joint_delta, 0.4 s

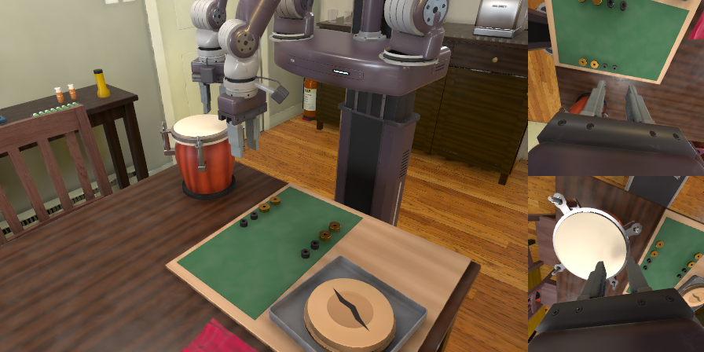R joints -7 2 56 95 -2 27 -26, 374 -151 252, 1 -1 -100, -58 82 -2, 38. L joints -19 23 44 78 1 35 -65, 446 55 235, 0 -1 -100, 99 12 0, 38. Torso joints 821. Base. Camera 895 634 597, -56 -65 -51, -75 67 -3

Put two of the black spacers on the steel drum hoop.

R356660446344514548736500 L643484555557488410703500 B500500500
